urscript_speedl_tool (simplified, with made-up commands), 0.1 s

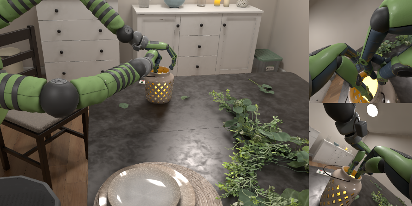R 22 506 1292, 29 70 66, 28 -72 64, 0, tips 17 33 146, 15 50 144, 7 34 83. L 77 522 1348, 43 90 5, -89 44 -11, 67, tips 15 29 140, 23 -54 144, 5 -53 143. Camera 1450, 1 47 89, 100 -3 0

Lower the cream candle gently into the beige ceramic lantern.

right: speedl(in_tool([0.002, 0.002, -0.003, 0.00, 0.00, 0.00]), a=5)
right: rq_move(255)
right: set_thumb([0.000, 0.000, 0.000])
right: set_index([0.000, 0.000, 0.000])
right: set_middle([0.000, 0.000, 0.000])
left: speedl(in_tool([-0.002, -0.006, -0.007, 0.00, 0.00, 0.00]), a=5)
left: rq_move(111)
left: set_thumb([0.000, -0.093, 0.024])
left: set_index([0.001, -0.142, 0.000])
left: set_middle([0.005, -0.157, 0.009])
